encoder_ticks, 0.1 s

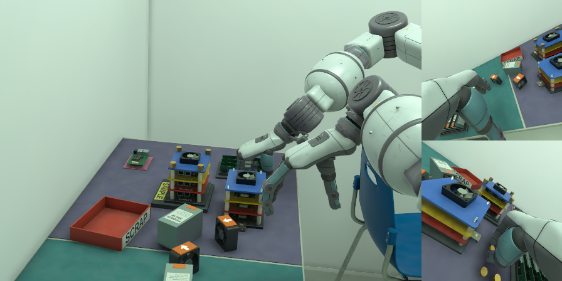R joints -19 102 28 122 41 -51 80, 649 -449 21, 4 -1 -100, 96 -26 4, 4, tips 21 42 153, 24 77 155, 9 55 83. L joints 119 29 -83 123 54 -97 90, 641 -50 179, 0 0 -100, -100 0 0, 119, tips 22 14 152, 30 -130 154, 6 -130 154. Torso joints 369. Camera 1000 915 695, -15 -92 -36, -99 15 5
1831,3212,2371,3437,2513,1471,2960,4,21,42,153,24,77,155,9,55,83,3404,2377,1105,3448,2662,940,3067,119,22,14,152,30,-130,154,6,-130,154,369

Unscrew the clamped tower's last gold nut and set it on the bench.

1839,3208,2371,3439,2519,1467,2953,17,21,30,153,23,85,155,9,55,85,3404,2377,1105,3448,2662,940,3067,119,22,14,152,30,-130,154,6,-130,154,369
